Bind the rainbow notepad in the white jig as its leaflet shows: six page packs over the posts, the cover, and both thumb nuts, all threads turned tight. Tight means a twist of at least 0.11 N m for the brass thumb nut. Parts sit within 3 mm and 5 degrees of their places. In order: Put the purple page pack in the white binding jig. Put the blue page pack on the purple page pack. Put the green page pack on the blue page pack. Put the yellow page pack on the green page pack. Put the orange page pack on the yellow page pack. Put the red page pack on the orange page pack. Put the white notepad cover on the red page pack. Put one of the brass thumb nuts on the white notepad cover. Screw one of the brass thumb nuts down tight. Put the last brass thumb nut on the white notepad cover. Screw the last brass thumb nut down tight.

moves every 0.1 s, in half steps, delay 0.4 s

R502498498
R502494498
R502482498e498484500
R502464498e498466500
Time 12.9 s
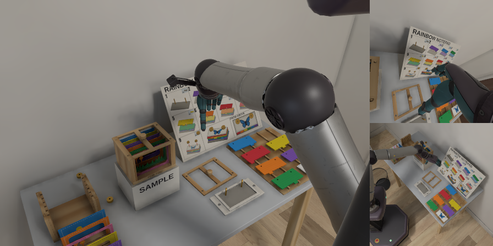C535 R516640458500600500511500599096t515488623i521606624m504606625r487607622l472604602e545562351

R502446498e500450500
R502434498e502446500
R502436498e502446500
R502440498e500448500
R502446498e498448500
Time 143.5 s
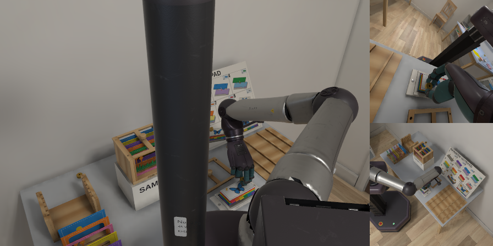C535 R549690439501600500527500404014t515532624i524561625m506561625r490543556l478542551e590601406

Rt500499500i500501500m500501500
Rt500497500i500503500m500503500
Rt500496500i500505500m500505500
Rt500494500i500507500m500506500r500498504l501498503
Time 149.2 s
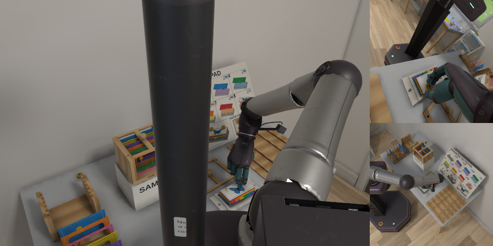C535 R549690439500600500460500408017t515530624i524562626m506562625r490540566l479539560e587582405

R500498498502624502500t502510497i499494498m500495499r500500497l501500497
R500498498502630502500r500500497
R500498498500632502500m500496499l500500498
R500500498500632502500r499500497l500500498
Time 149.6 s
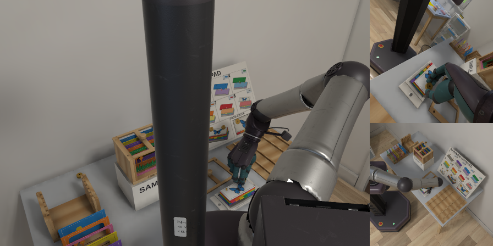C535 R549690439501600500425500434015t514532624i524561625m506562624r491540564l479539558e595580398

R500500498502632502500
R502498498502630500500r500501497l500501498
R502498498502628500500
R502498498502622500500
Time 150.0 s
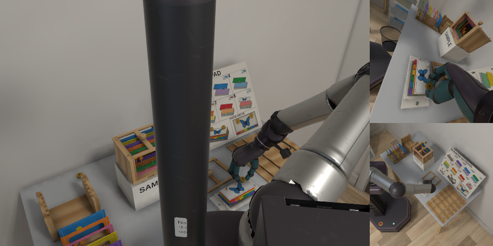C535 R549690439500600500400500504014t514532624i524561625m506561625r491540561l479539555e604573386

R500498498502614500500r499501498l500501499
R500498498500604500500e490510517
R500500498500596498500
R501500496500594498500t503510497r500502499l500501499
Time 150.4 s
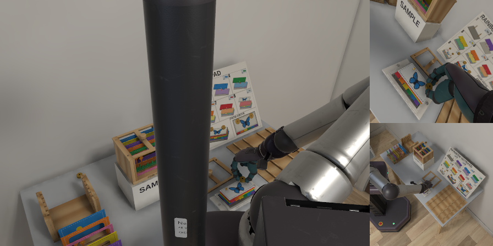C535 R549690439500600500432500573014t514532624i524561625m506561625r491541558l479540553e606569381

R501498496500592498500e478528545
R501498496500592498500
R502498498500594498500
R500500498500600498500e458542562
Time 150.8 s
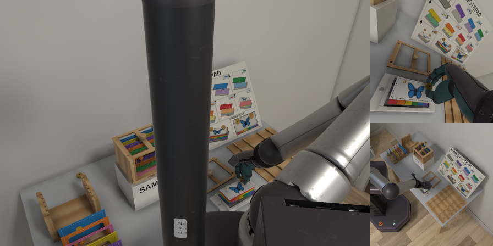C535 R549690439499600500487500599014t515532624i524561625m506561625r490541556l478541552e603571385

R500498500500608498500
R500500498500618498500e454556563
R500498498500624498500
R500500498500628498500
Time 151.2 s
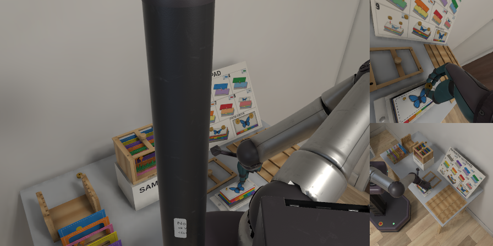C535 R549690439499600500535500594014t516532624i524561625m506561625r490543556l478542551e600575391

R502498498500630498500e467562539
R502498500500632500500
R502498500500632500500
R500498500498632500500
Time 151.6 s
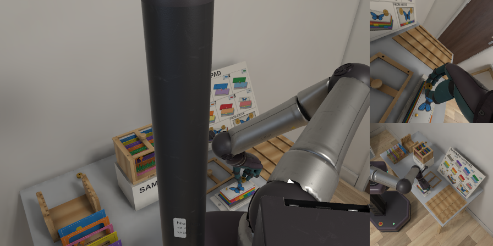C535 R549690439499600500586500551015t516532624i524561625m506561625r490543556l478542551e592584401

R502500500498630500500e493532509
R502500500500630502500
R502498500500622500500
R502498498500606500500
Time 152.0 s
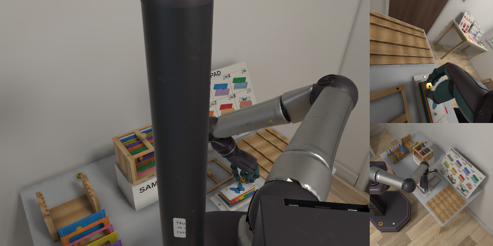C535 R549690439500600501597500475014t515531624i524561625m506561625r490543556l478542551e588593407

R502498498500576500500
R500500498500542502500
hold
hold
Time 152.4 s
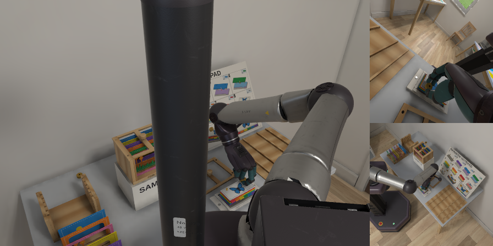C535 R549690439501600500552500415014t516532624i524561625m506561625r490543556l478542551e588599407

hold
Rt501508498i499496499m500497499
Rt500503500i500499500m500499500
Rt500499500i500501500m500501500
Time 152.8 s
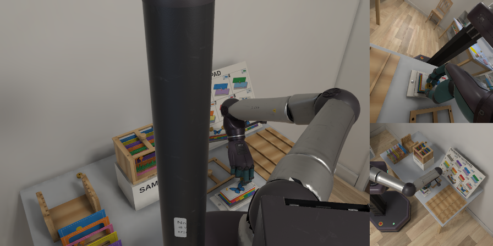C535 R549690439500600500521500402014t515531624i524561625m506561625r490543556l478542551e591601406

Rt500497500i500503500m500503500
Rt500495500i500505500m500506500
Rm500505500
Rt500498500i500504500m500504500r500499502l500499501
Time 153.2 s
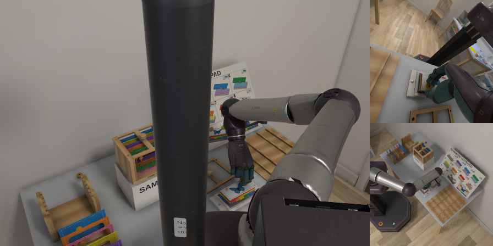C535 R549690439500600500521500402016t515530624i524562625m506561625r490543556l478542551e591601406

Ri500503500r500497503l501497503
R502498500502498500500t500499500m500502500r500498506l500499504
R502490500502484500500r500499504l500499503
R502482498500466500500l500501504
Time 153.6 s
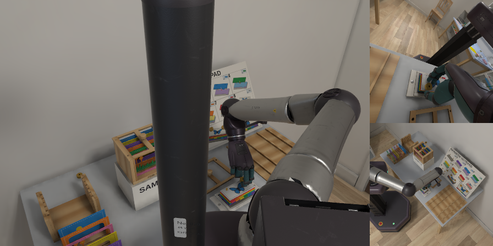C535 R549690439500600500521500402026t515526624i524567625m506567625r490543556l478542551e591601406

R500484498500440500500r500500502l501499504
R500490498500416498500r500500502l501499504
R500496498500392498500r500500502
R500498498500376498500r500500502
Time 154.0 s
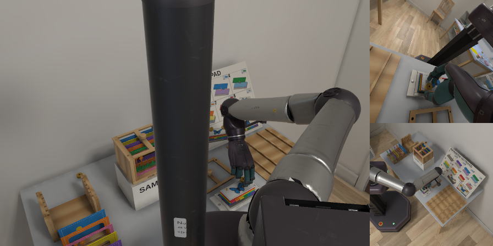C535 R549690439500600500525500403029t515525624i524569625m506569625r490540561l478540555e591601406

R500498498500368500500r500500502e488456500
R500498498500366500500r500500502
R500498498500364500500
R500498498500364498500e519446473
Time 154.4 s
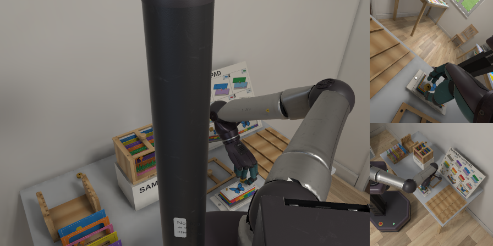C535 R549688439500600500577500436029t515525624i524569625m506569625r490540564l479539559e586594408

R500498498500364498500
R500498498500366500500
R499498496500372500500e547446443
R501498496500380500500
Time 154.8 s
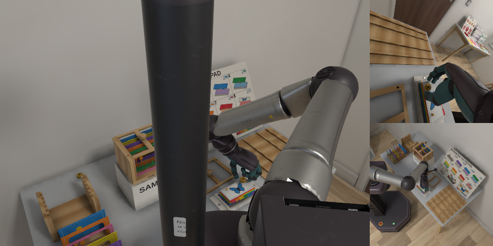C535 R549688439500600500599500511029t515525624i524569625m506569625r490540566l479539560e587585405

R501498496500390500500
R502498498500396502500e550464435
R502498498500402502500
R502498498500404502500
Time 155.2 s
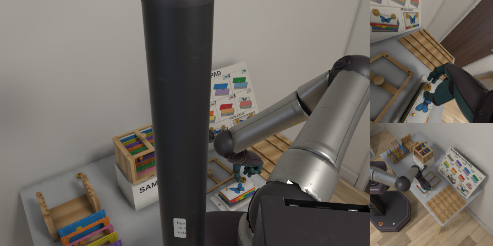C535 R549688439501600500563500578029t515525624i524569625m506569625r490540566l479539560e594575397

R502498498502404502500
R502498500500402502500
R502500500500396502500
R504500501500390502500
